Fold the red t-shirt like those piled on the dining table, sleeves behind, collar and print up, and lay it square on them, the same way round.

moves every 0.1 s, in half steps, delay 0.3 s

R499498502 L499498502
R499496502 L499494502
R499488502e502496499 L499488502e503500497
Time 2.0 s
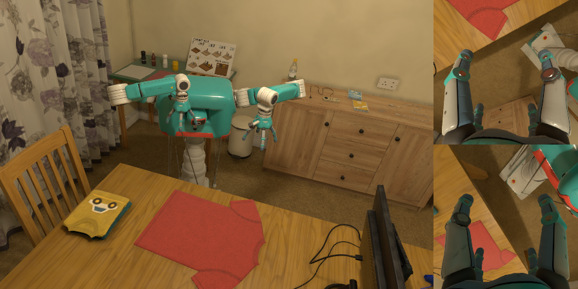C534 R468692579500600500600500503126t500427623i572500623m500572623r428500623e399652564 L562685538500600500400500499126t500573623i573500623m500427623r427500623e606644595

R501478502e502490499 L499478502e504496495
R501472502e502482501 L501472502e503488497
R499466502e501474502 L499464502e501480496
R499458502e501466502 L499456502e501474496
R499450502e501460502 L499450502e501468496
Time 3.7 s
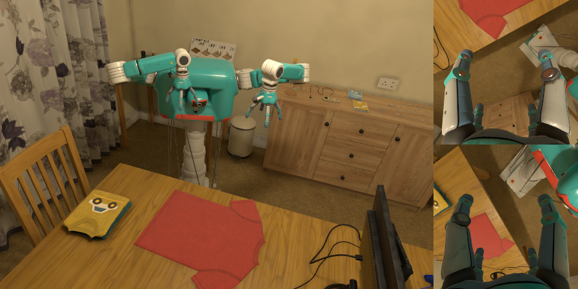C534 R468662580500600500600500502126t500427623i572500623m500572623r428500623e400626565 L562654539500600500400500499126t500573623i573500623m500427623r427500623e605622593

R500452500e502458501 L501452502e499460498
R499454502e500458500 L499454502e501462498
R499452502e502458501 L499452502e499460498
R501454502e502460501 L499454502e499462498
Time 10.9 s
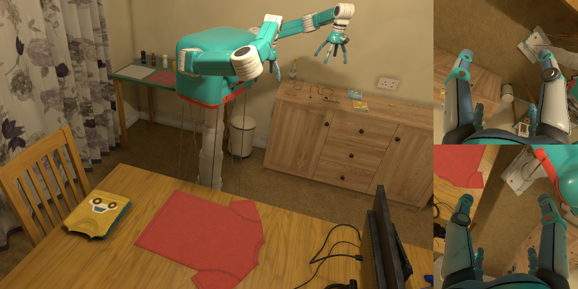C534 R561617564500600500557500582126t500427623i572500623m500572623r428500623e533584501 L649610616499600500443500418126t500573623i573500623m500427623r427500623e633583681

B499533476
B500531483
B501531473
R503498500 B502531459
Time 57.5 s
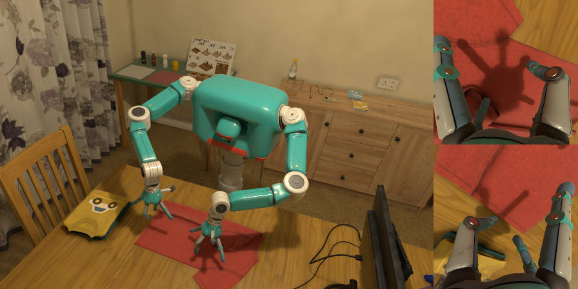C534 R448739470497600492463491407040t500473623i594500611m500527623r406500611e426668540 L506753441480596482430473434090t500552623i596500608m500449623r408500612e588688466

hold
hold
hold
hold
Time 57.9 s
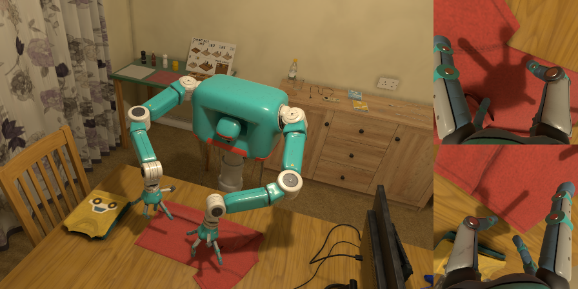C534 R448739470497600492463491407040t500473623i594500611m500527623r406500611e426668540 L504754438483597484431476432090t500552623i596500608m500449623r408500612e582687466

R500496500
L501496502
Re499502498 Le503502494
R501496502e495506498 Le504506491
R501496502e493512499 L501496502e506514490
Re493514499 Le504516491
Re493516499 Le506518490
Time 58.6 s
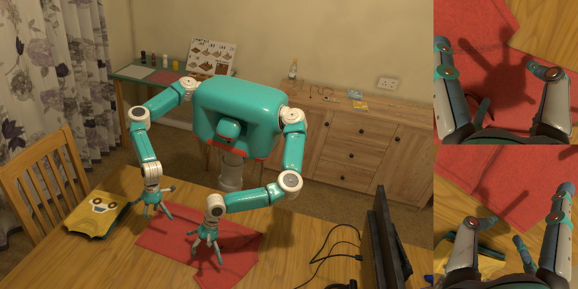C534 R448739470497600492464491407040t500473623i594500611m500527623r406500611e426669540 L504754438483597483431476432090t500552623i596500608m500449623r408500612e582687466

Re493516499 Le506520490
Re491518500 Le506522490
Re493518499 Le505522488
Re493520499 L501494502e505522488
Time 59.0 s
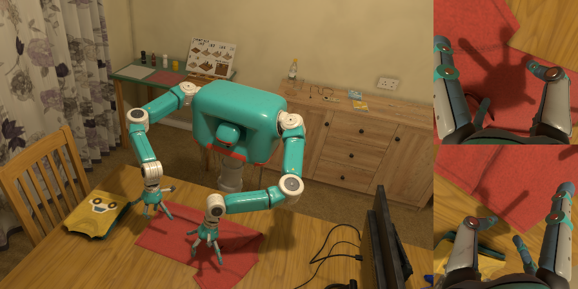C534 R448739470497600492464491407040t500473623i594500611m500527623r406500611e424671540 L504754438483597483431476432090t500552623i596500608m500449623r408500612e583690464

Re493522499 Le503524489
Re493520499 L501496502e503522489
Re495520498 Le502522490
Re495518498 Le502522490
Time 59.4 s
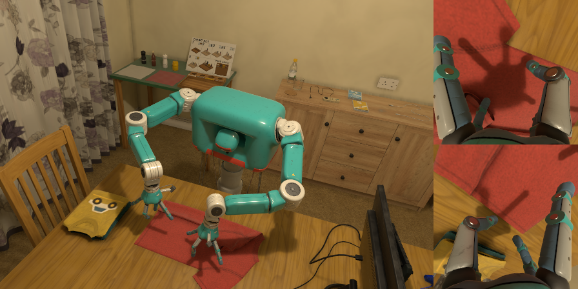C534 R448739470497600492464491407040t500473623i594500611m500527623r406500611e422675540 L504754438483597483431476432090t500552623i596500608m500449623r408500612e584695461

R501498502e495518498 L501498502e502520490
Re496516497 Le501518493
Re499512498 Le500514496
R501498502e499508498 L499498503e498510496
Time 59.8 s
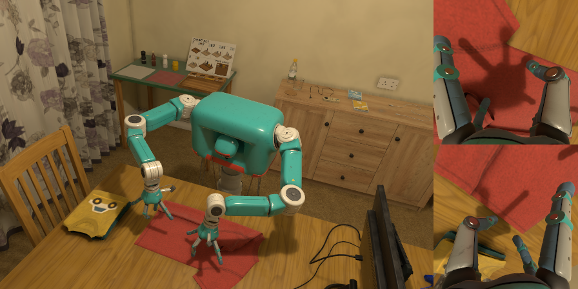C534 R448739470497600492464491407040t500473623i594500611m500527623r406500611e420680540 L504754438483597483431476432090t500552623i596500608m500449623r408500612e585700459

Re499506498
R501500502
hold
hold
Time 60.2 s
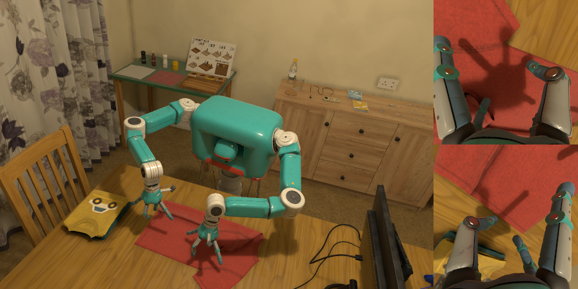C534 R448739470497600491464491407040t500473623i594500611m500527623r406500611e419682539 L504754438483597483431476432090t500552623i596500608m500449623r408500612e585703458

hold
hold
R503498505 L503498505 B502500500
R507498512 L507498512 B505500500
R508498516 L510498515 B508500500
